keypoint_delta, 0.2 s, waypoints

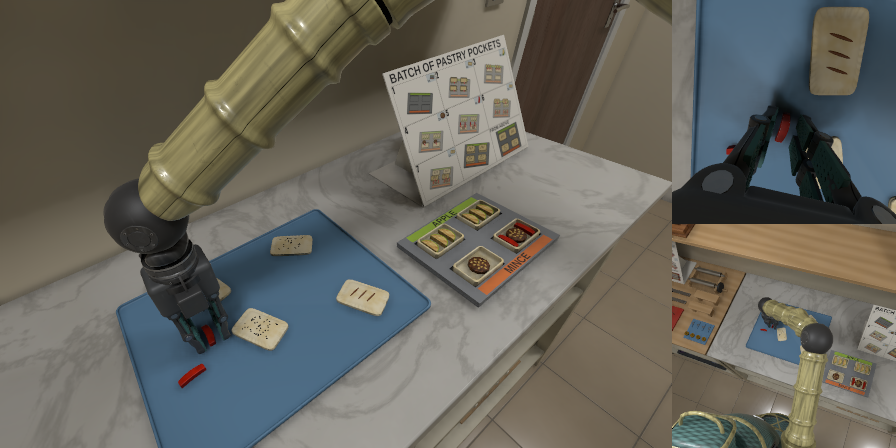R -233 472 311, 0 100 0, 81 1 58, 27. Base. Camera 499, -4 65 76, 100 6 0

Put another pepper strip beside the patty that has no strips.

R500500500513500510487500491 B500500500
